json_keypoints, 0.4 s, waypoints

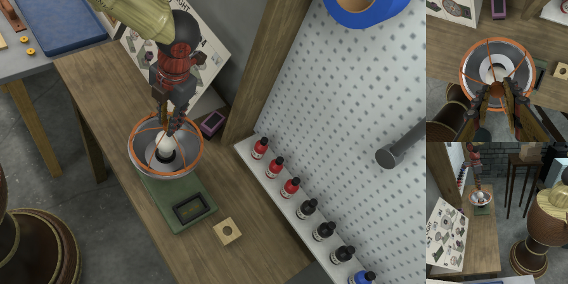R 633 -12 1163, 0 0 -100, 62 -78 0, 24. Base. Camera 514 -492 1896, 25 47 -85, 96 -22 15
{"arm": {"points": [632.9, -11.8, 1283.2, 618.9, 5.4, 1163.2, 646.3, -29.0, 1163.1]}, "base": [0.0, 0.0, 0.000]}

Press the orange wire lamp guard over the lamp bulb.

{"arm": {"points": [633.1, -11.5, 1279.7, 622.2, 1.9, 1159.7, 643.6, -25.0, 1159.7]}, "base": [0.3, -0.1, 0.000]}
